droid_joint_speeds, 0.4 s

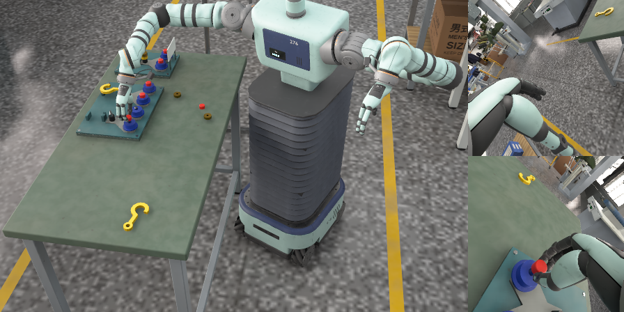R joints 48 83 -40 97 94 -58 32, 564 -385 876, -2 3 -100, 98 21 -1, 13, tips 12 29 104, 18 57 105, 3 53 104. L joints -10 89 56 119 125 -107 61, 392 427 1088, 0 0 -100, -100 0 0, 81, tips 13 10 103, 18 -89 104, 3 -89 105. Torso joints 185. Base. Camera 1575 824 2022, -60 -44 -66, -58 82 -2

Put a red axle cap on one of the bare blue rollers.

[0.00, 0.03, 0.01, 0.07, -0.09, 0.01, 0.06, 0.99, 0.000, 0.000, 0.000, 0.000, 0.000, 0.000, 0.000, -0.002, 0.000, 0.00, 0.00, 0.00, 0.00, 0.00, 0.00, 0.00, 0.00, 0.000, 0.000, 0.000, 0.000, 0.000, 0.000, 0.000, 0.000, 0.000, 0.000, 0.000, 0.000, 0.000]
